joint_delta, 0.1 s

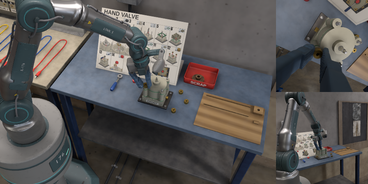R joints -41 19 109 -7 41 118, 450 335 113, 19 6 -98, 93 30 20, 18. Torso joints 110. Base. Camera 730 -508 1055, -24 62 -75, 94 35 -1

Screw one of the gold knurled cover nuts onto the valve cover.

R482517476440550834482 B500500500
